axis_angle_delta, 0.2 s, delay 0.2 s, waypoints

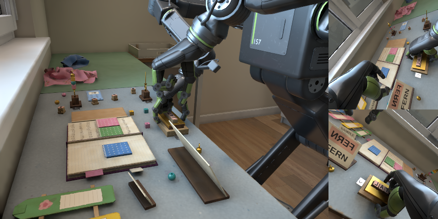R 415 -2 24, 2 8 -100, 100 1 2, 44, tips 14 6 119, 15 87 120, 6 44 73, -10 40 63, -22 40 57. L 478 158 149, -1 -1 -100, -76 65 1, 14, tips 15 -26 125, 15 -68 125, 6 -43 74, -10 -40 66, -22 -39 60. Base. Camera 681 650 330, -33 -87 -36, -94 34 2

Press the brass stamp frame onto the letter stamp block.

right position: -0.3 -0.9 4.0; rotation: 0.19 -0.97 -0.18 0.3; gripper: 4.3; thumb: 0.1 0.1 -0.1; index: 0.0 0.0 0.0; middle: 0.0 0.0 0.1; ring: 0.0 0.0 0.2; little: 0.1 0.0 0.1
left position: -0.1 -0.1 0.0; rotation: 0.55 -0.41 0.72 0.3; gripper: 1.5; thumb: 0.0 0.1 0.0; index: 0.0 0.0 0.0; middle: 0.0 0.0 0.0; little: 0.1 0.0 0.0
base: 0.0 0.0 0.0
